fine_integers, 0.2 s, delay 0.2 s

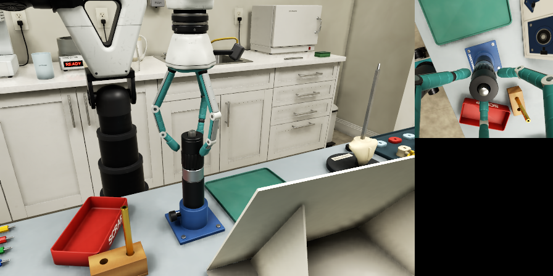R 434 88 190, 0 0 -100, 71 -70 0, 49, tips 0 -31 199, 27 16 199, -26 15 199. Base. Camera 927 -98 432, -84 37 -40, 40 91 0
43412,8841,18977,-28957,-12143,38,4905,0,-3098,19915,2723,1571,19928,-2622,1530,19891,0,0,0

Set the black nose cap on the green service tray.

43389,8864,18997,-28630,-12871,-82,3602,0,-2362,19913,2024,1213,19924,-2095,1187,19887,1,-3,0
